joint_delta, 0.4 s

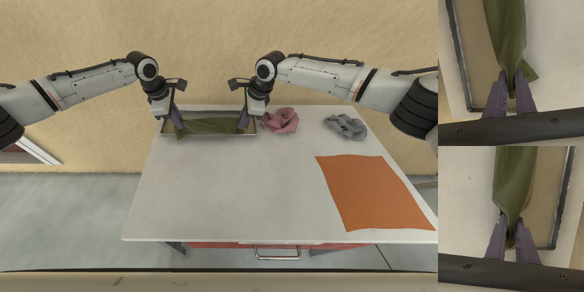R joints 86 20 -97 66 89 -65 -43, 618 -85 872, 20 18 -96, 98 -3 19, 14. L joints 81 29 -89 70 85 -69 -50, 617 150 872, 20 -18 -96, -98 -2 -20, 13. Torso joints 371. Base. Head 0 52. Camera 146 0 1333, 62 0 -79, 0 -100 0

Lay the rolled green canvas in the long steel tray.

R478475505438486529463493 L484470502440483530470494 E500501
